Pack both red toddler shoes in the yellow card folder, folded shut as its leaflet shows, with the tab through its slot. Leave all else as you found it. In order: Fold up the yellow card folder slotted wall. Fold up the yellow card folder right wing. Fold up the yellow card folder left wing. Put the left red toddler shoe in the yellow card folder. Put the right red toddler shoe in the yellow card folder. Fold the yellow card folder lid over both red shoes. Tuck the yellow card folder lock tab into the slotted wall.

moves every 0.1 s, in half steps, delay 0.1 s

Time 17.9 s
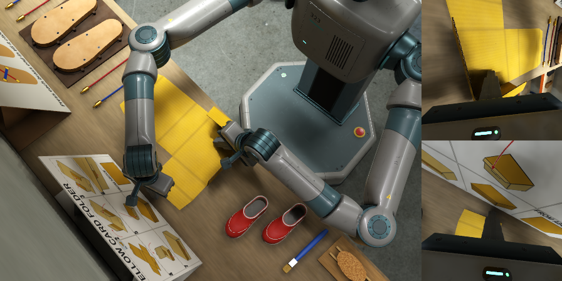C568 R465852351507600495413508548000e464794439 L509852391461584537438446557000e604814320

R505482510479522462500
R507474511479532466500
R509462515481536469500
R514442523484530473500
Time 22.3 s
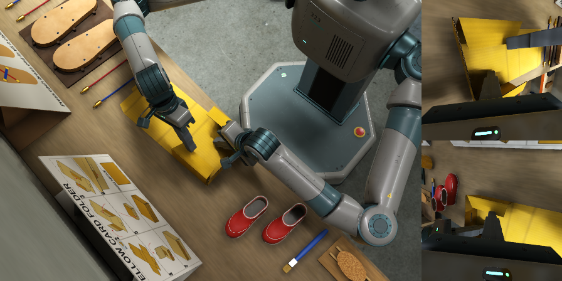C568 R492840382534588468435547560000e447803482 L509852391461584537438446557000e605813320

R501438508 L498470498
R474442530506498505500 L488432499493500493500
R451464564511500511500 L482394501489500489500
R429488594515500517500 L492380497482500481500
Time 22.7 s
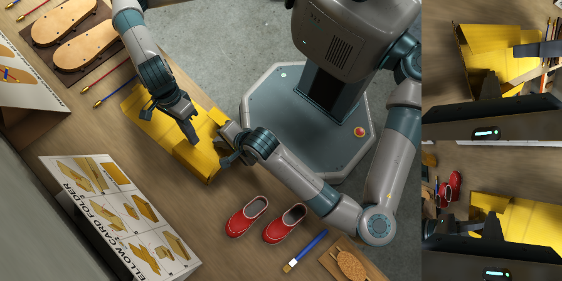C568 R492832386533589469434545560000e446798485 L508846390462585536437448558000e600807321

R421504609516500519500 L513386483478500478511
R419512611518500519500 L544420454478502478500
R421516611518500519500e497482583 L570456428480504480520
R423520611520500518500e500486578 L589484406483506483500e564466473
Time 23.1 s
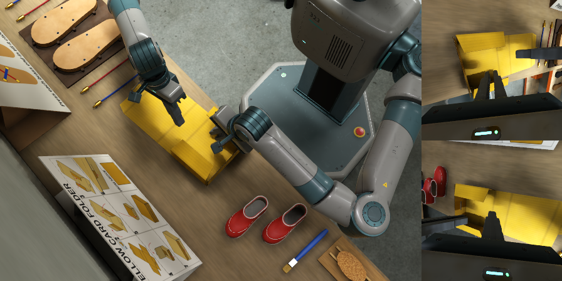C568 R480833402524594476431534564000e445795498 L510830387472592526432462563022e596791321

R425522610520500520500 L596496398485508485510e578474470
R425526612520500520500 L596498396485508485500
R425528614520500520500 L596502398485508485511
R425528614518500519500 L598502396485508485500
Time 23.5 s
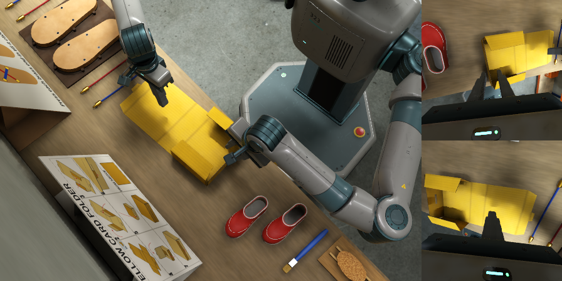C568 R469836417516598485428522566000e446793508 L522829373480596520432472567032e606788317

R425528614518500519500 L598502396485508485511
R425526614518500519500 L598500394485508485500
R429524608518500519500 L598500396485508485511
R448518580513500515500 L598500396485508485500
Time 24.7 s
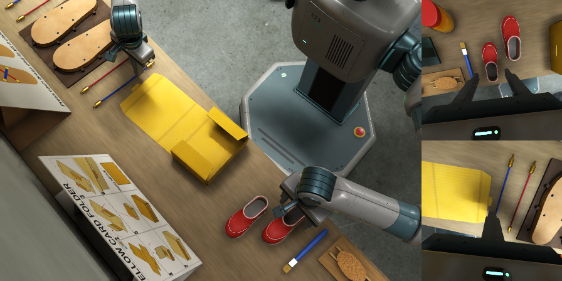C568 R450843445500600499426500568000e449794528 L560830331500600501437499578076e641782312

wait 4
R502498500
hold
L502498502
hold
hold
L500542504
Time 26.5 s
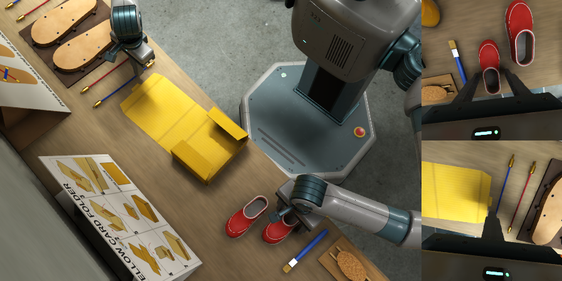C568 R450843444500600500426500568000e449794528 L560849332500600500437500578076e642792311

L502498502500500500463
hold
hold
hold
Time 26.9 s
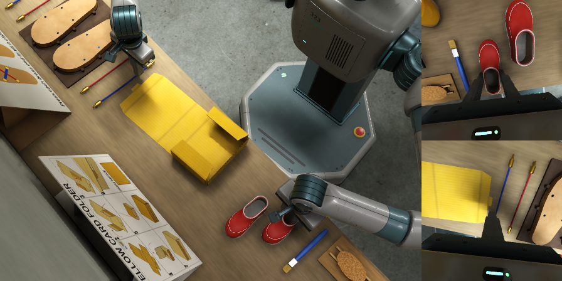C568 R450843444500600500426500568000e449794528 L560849332500600500437500578045e642792311

L500492500
L500456500500500500493
L500412500e494452500
L502378500500500502504e492436503
L504368502e493420507
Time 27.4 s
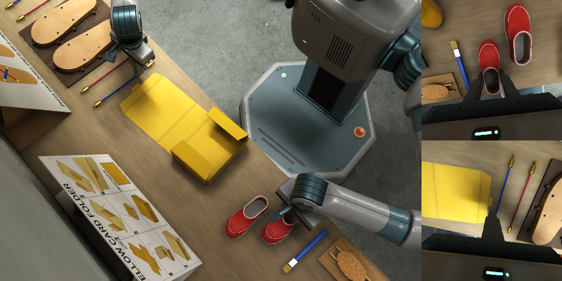C568 R450843444500600500426500568000e449794528 L560844332500600500437500578045e641789311

L502400502500502500500e493434507
L502440502
hold
hold
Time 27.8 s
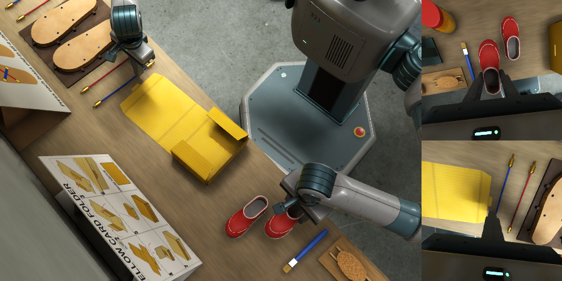C568 R450843444500600499426500568000e449794528 L560827332500600500438500578045e640778312

hold
hold
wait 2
L471496534500494500500
L439492567500490500500
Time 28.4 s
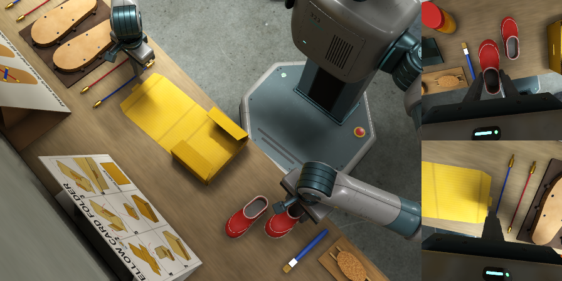C568 R450843444500600500426500568000e449794527 L560827332500600500438500578045e640778312

L412490598500486500500
L400488608500486500500
L399488613500484502500
L399488613500484502500
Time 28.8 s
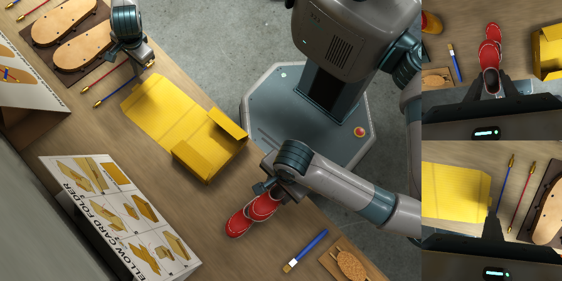C568 R450843444500600500426500568000e449794527 L547825346501600500432501574045e626775314

L399488613500486502500e367474543
L399490613500490502500e368474551
L399492611500494502500e370480557
L399494611e371484565
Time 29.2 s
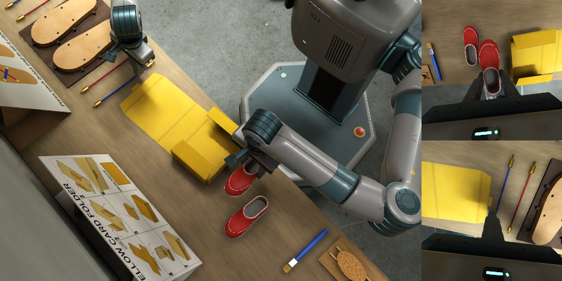C568 R450843444500600500426500568000e449794527 L531824363501600499427501569045e605771320

L397496611e373488571
L397496611e376488578
L397496611e382488584
L399496611
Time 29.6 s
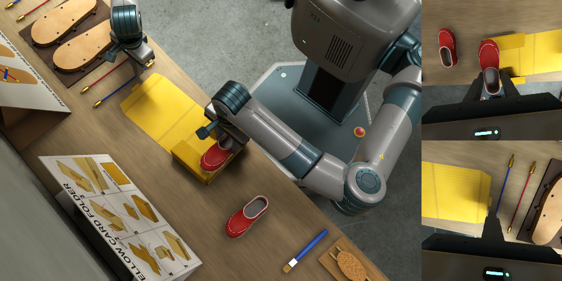C568 R450843444500600500426500568000e449794527 L514824380501600500427501568045e585768330

L399498611
L399502611
L398518607
L404538598
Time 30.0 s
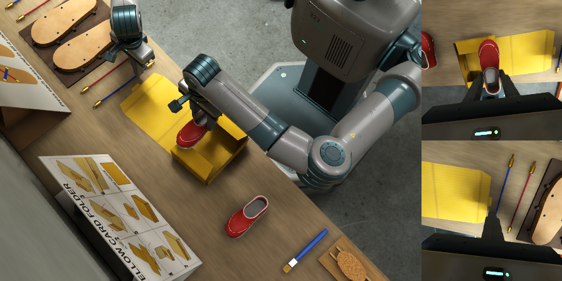C568 R450843444500600500426500568000e449794527 L498824397501600500427501568045e567767345

L428570572
L457596542
L487608513e482562505
L511606491
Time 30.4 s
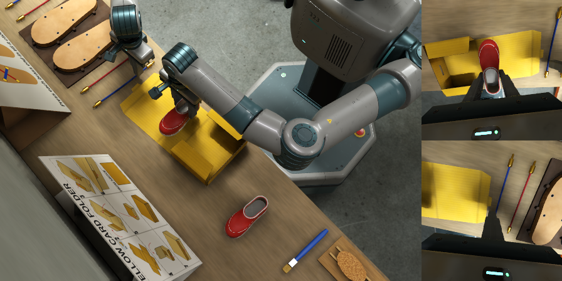C568 R450843444500600499426500568000e449794527 L486837408501600499427501568045e555775358

L543576464
L571542438
L592516418
L603504409
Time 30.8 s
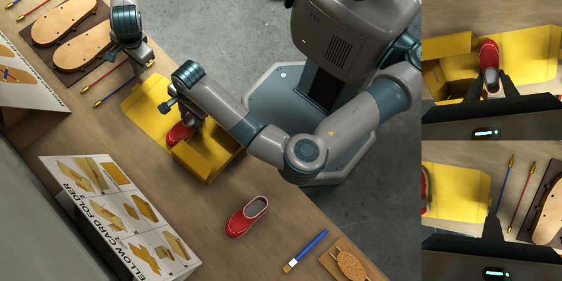C568 R450843444500600499426500568000e449794527 L492846402499600499427500568045e558780352

L607500407e595504408
L603502409e599500414
L584504427
L562506447
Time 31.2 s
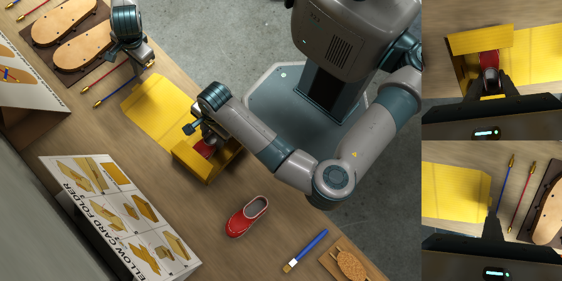C568 R450843444500600499426500568000e449794527 L508847388499600500427500568045e573781337

L536506471
L519504486500498498510
hold
hold
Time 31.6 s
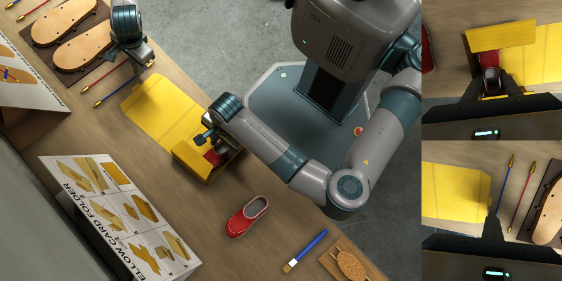C568 R450843444500600499426500568000e449794527 L514848383500600500426500568055e581781331

hold
L504492500
L502456500
L504418496
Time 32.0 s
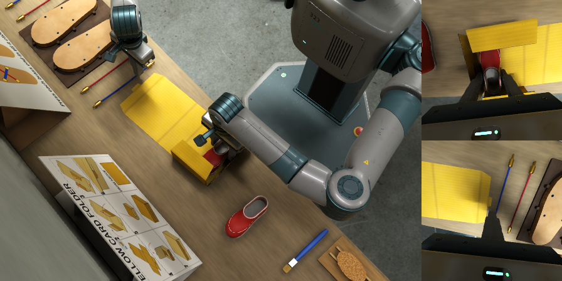C568 R450843444500600500426500568000e449794527 L514848383500600500426500567055e581781331

L518394478500502500500
L537394457500502500506
L550424424500506500500
L554458397500508500509
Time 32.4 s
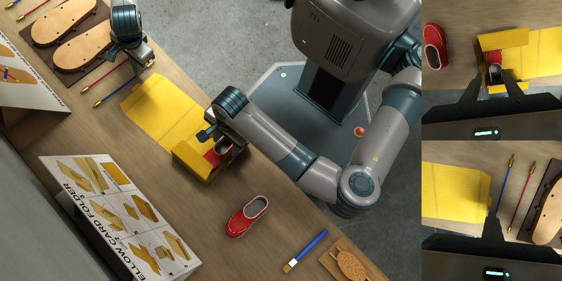C568 R450843445500600499426500568000e449794527 L516833379500600500427500568061e584774330

L554482379500510500500e588502453
L552496373500512500505
L552498371500512500500
L552500369498512500505
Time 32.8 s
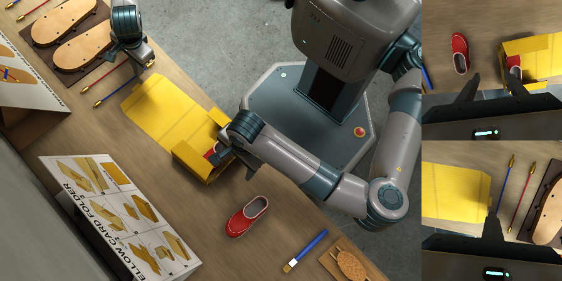C568 R450843444500600499426500568000e449794527 L524830361500600500431500572071e597773323

L554500369498512500500
L550500376498512500500
L539500409
L524500448
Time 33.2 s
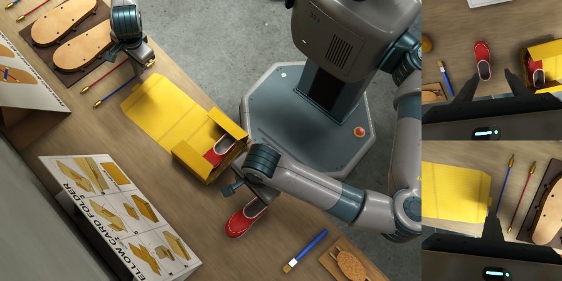C568 R450843444500600499426500568000e449794528 L532830339499600500436500577076e613776316

hold
hold
hold
hold
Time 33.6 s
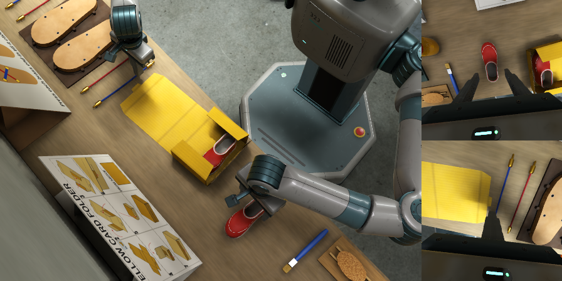C568 R450843444500600499426500568000e449794528 L533830337500600500436500577076e615776316

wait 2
L502542500
L502582500502502498500e502544494
L504608500e498556494
L502602500e498552496
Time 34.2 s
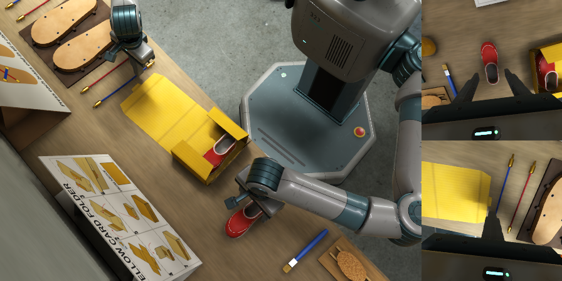C568 R450843444500600499426500568000e449794528 L533837337500600500437500577076e615779315

Re498494496 L502570500
hold
L502512500
hold
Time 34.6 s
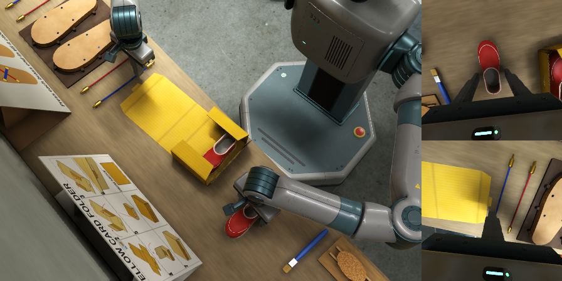C568 R450843444500600500426500568000e449794528 L533848337501600500437500578076e615785315

hold
L502500500500500502463
hold
hold
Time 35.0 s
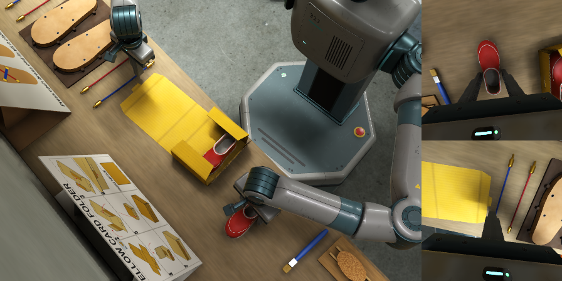C568 R450843444500600500426500568000e449793528 L533849337500600500437500578046e615786315

hold
L504492500
L502456500500500500493
L502412500
L502376502
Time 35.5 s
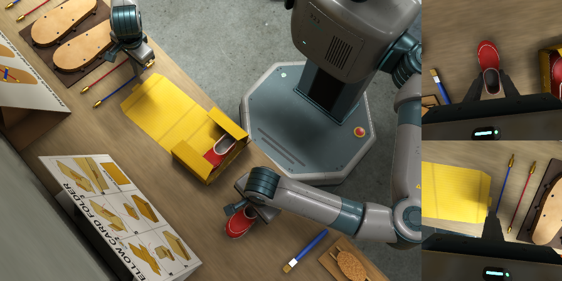C568 R450843444500600500426500568000e449793528 L534846337500600501437500578045e616783315

L502366502
L502398502
hold
hold
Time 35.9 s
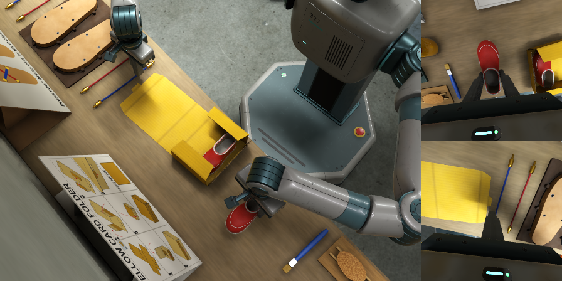C568 R450843444500600499426500568000e449793528 L533829337500600500437500578045e615776316

hold
hold
hold
L489492541500492500500
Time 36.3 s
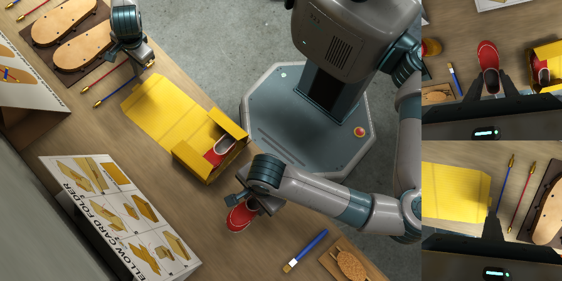C568 R450843444500600500426500568000e449793528 L533827337500600501437500578045e615774316

L474486578500484500500e453480516
L461482614498478500500e430472526
L454482624498476500500e418472533
L446488625500482500500e409478540
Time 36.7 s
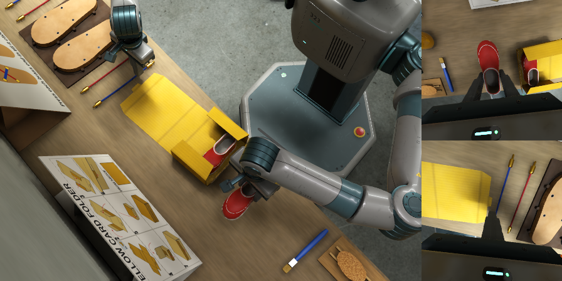C568 R450843444500600500426500568000e449792528 L528825351501600500430501571045e606771320

L436490620e403482546
L429494616e394486555
L423496615e393488561
L421496615
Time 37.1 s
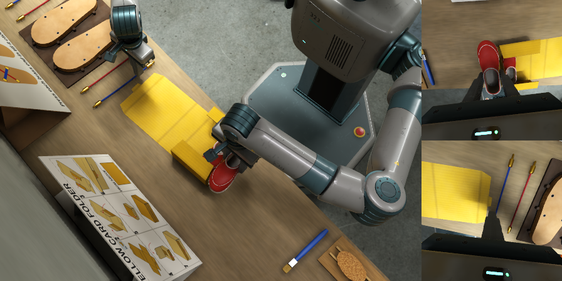C568 R450843444500600500426500568000e449793528 L519824367501600500426501568045e594768325

L419496613
L421496613
L421496613
L419498613
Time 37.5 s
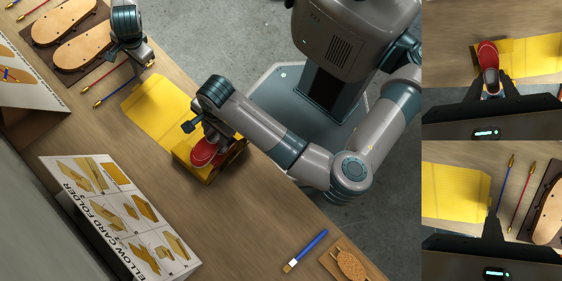C568 R450843444500600500426500568000e449793528 L506823384501600500426501568045e578766336

L419504611
L416518605e411506596
L419538593
L437568567
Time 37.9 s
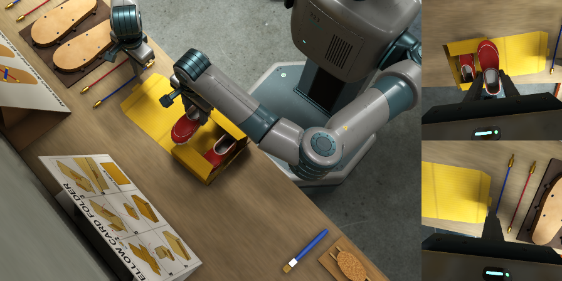C568 R450843444500600500426500568000e449793528 L493825401502600500426501568045e563766350

L463594541
L489608513
L509604493
L534576471e521544460
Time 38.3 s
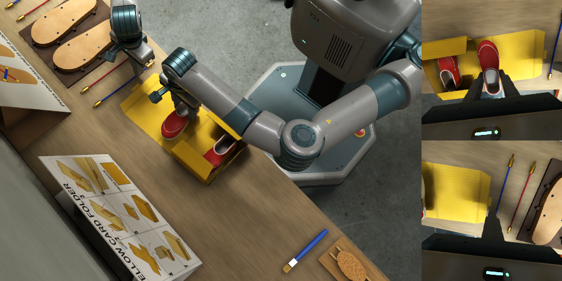C568 R450843444500600499426500568000e449793528 L487839408501600500427501568045e555773358

Re500508496 L556544451e543522440
L571516438
L577506434
L566506442
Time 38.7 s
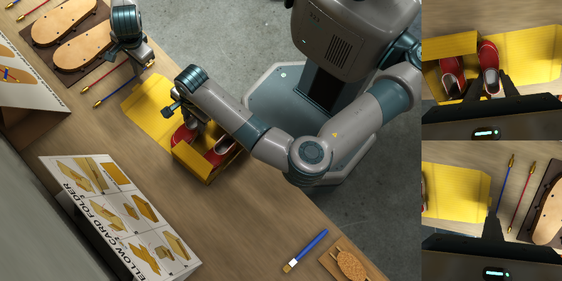C568 R450843444500600499426500568000e449793528 L494847400500600500427500568045e560778350

L551508458
L532508475
L517504489500500500510
hold
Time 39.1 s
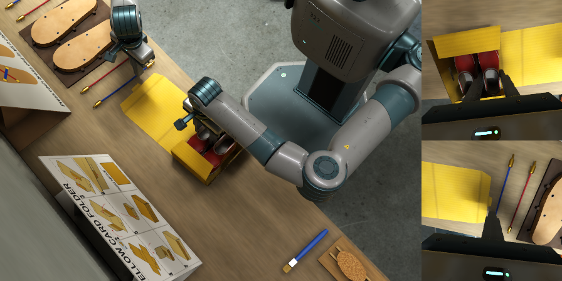C568 R450843444500600499426500568000e449793528 L502848394500600500427500568050e568779341

hold
hold
L502492500
L502456500
L506418498
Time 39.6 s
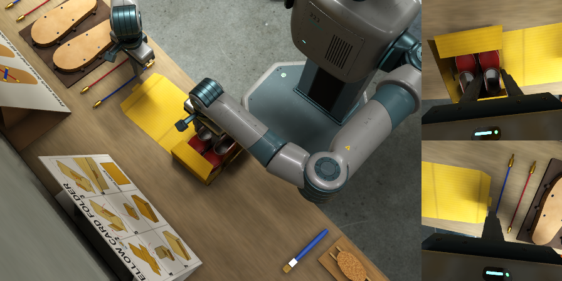C568 R450843444500600500426500568000e449793528 L502848394500600500426500568055e569779341

L523394482
L543398462e548442472
L563430439506500505500e578470443
L574466424511500511460e606498421
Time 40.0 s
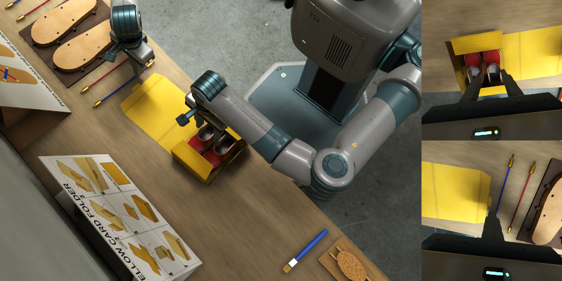C568 R450843444500600499426500568000e449793527 L504835391500600500426500568055e572772339

L581494413515500515460
L585508409515500517460
L585512409517500517500
R502500502500498500500 L581518413518500519460
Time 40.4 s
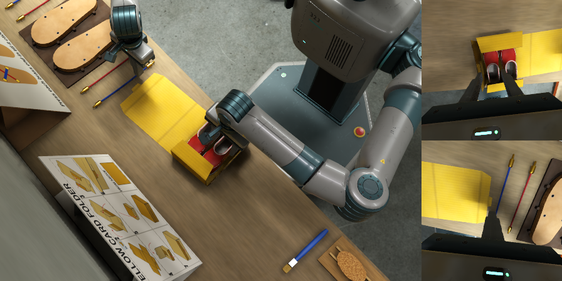C568 R450843444500600499426500568000e449793528 L517832377492599508427488567029e596775323

R502512502502492500500 L554548429522500524485
R504528502504486498500 L524576452527500530500
R504542502506482496500 L487588487531500534500
R504548502506480496500 L465574517533500533500
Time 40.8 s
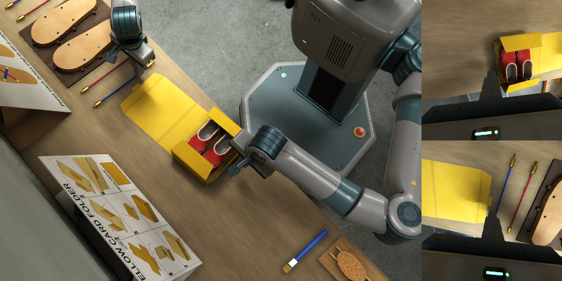C568 R450845445500600500424500565000e449794528 L525838367481596518429474566000e612785316

R502536502 L466546527524500526500
L480522520
hold
R502500500500498500500
